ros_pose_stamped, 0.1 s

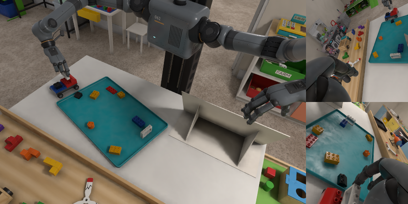R 550 -352 877, 0 2 -100, 27 96 2, 38, tips 17 8 124, 27 81 125, 6 45 64, -14 42 56. L 462 560 1161, 0 0 -100, -62 78 0, 96, tips 17 13 122, 29 -106 123, 6 -107 125, -18 -107 121. Base. Camera 1008 502 1607, -59 -36 -72, -59 80 8
right_pose: {position: {x: 0.5500, y: -0.3515, z: 0.8772}, orientation: {x: -0.138, y: -0.990, z: -0.008, w: 0.000}}
right_gripper: {position: 0.0383}
right_thumb: {thumb_x: 0.0168, thumb_y: 0.0082, thumb_z: 0.1238}
right_index: {index_x: 0.0267, index_y: 0.0811, index_z: 0.1249}
right_middle: {middle_x: 0.0056, middle_y: 0.0449, middle_z: 0.0636}
right_ring: {ring_x: -0.0135, ring_y: 0.0424, ring_z: 0.0565}
left_pose: {position: {x: 0.4615, y: 0.5598, z: 1.1613}, orientation: {x: 0.331, y: -0.944, z: 0.000, w: 0.003}}
left_gripper: {position: 0.0960}
left_thumb: {thumb_x: 0.0169, thumb_y: 0.0127, thumb_z: 0.1220}
left_index: {index_x: 0.0291, index_y: -0.1060, index_z: 0.1235}
left_middle: {middle_x: 0.0056, middle_y: -0.1069, middle_z: 0.1246}
left_ring: {ring_x: -0.0180, ring_y: -0.1070, ring_z: 0.1210}
base: {forward: 0.0000, left: 0.0000, turn_left: 0.000}

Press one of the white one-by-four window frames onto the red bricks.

right_pose: {position: {x: 0.5500, y: -0.3524, z: 0.8770}, orientation: {x: -0.138, y: -0.990, z: -0.006, w: -0.002}}
right_gripper: {position: 0.0230}
right_thumb: {thumb_x: 0.0213, thumb_y: 0.0364, thumb_z: 0.1197}
right_index: {index_x: 0.0247, index_y: 0.0540, index_z: 0.1189}
right_middle: {middle_x: 0.0056, middle_y: 0.0450, middle_z: 0.0636}
right_ring: {ring_x: -0.0134, ring_y: 0.0424, ring_z: 0.0564}
left_pose: {position: {x: 0.4615, y: 0.5597, z: 1.1613}, orientation: {x: 0.330, y: -0.944, z: 0.000, w: 0.002}}
